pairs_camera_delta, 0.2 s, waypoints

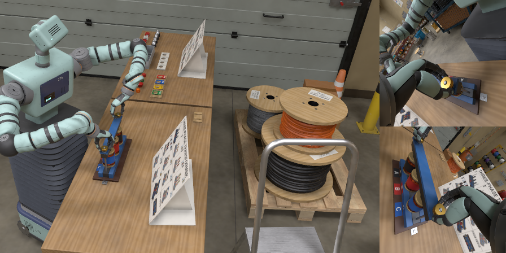R -374 93 1719, -7 82 57, 81 -29 51, 27, tips 13 19 105, 20 58 106, 5 58 106. L -353 -60 1937, -6 81 58, 70 -38 61, 27, tips 13 -19 105, 20 -58 106, 5 -58 105. Base. Camera 2085, 6 -82 -58

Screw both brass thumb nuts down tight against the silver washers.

R: position x=-1 y=+0 z=+0 rotation rx=+1.5 ry=-19.6 rz=-13.8 grip=+4 thumb thumb_x=-1 thumb_y=-2 thumb_z=+0 index index_x=+0 index_y=+3 index_z=+0 middle middle_x=+0 middle_y=+2 middle_z=+0 | L: position x=-1 y=+0 z=+1 rotation rx=+1.6 ry=-20.8 rz=-14.7 grip=+4 thumb thumb_x=+1 thumb_y=+2 thumb_z=+0 index index_x=+0 index_y=-3 index_z=+0 middle middle_x=+0 middle_y=-3 middle_z=+0 | base forward=+0 left=+0 turn_left=+0.0
